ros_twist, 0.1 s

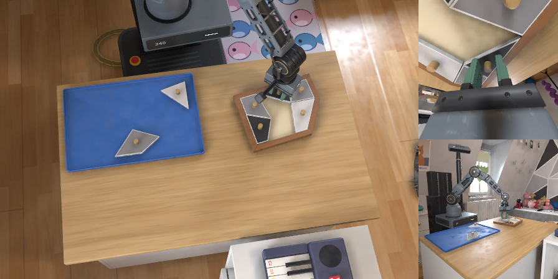R 445 273 36, 0 0 -100, -72 -69 0, 29. Camera 1092 -87 1420, -36 8 -93, 20 98 1

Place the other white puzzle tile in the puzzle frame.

twist: {linear: {x: 0.001, y: 0.003, z: 0.058}, angular: {x: 0.00, y: 0.00, z: 0.00}}
gripper: {position: 0.029}
